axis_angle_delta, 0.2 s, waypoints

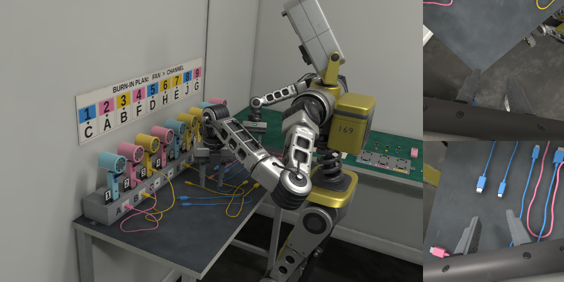R 371 -229 69, -21 46 -86, 91 42 0, 42. L 232 435 232, 0 0 -100, -80 -61 0, 42. Base. Camera -254 1376 808, 43 -82 -39, -87 -49 6

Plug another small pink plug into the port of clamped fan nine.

right position: -4.5 -7.3 -0.3; rotation: -0.02 -0.01 1.00 31.9
left position: 0.0 0.0 -0.1
base: 0.0 0.0 0.0
